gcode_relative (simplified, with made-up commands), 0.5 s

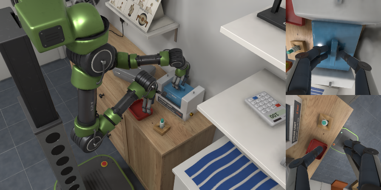R 370 -140 198, -4 -3 -100, -81 -59 5, 55, tips 0 -37 145, 12 36 147, -12 36 147. L 621 -75 162, -6 -1 -100, 99 16 -6, 27, tips 0 23 146, 12 -21 146, -12 -21 146. Base. Camera -162 -921 1232, 38 60 -71, 84 -55 -2

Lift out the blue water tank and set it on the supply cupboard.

T1 G91 G1 X0.0 Y0.0 Z0.0 A0.0 B0.0 C0.0 S55.8
T2 G91 G1 X0.1 Y0.0 Z1.2 A0.0 B0.0 C0.0 S17.7
T2 M100 (thumb) 0.0 -6.1 -0.1
T2 M100 (index) 0.0 3.3 1.0
T2 M100 (middle) 0.0 3.3 1.0
